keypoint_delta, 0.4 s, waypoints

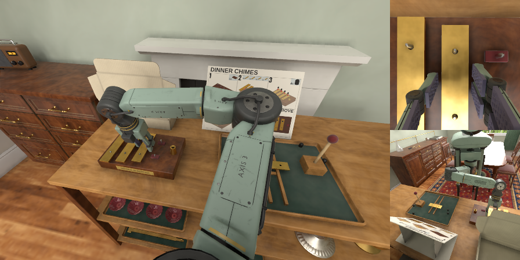R -203 467 456, 6 95 30, 98 0 -19, 45. Base. Camera 534, 0 65 76, 100 0 0

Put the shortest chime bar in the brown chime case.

R505477499495500502503500500 B500500500
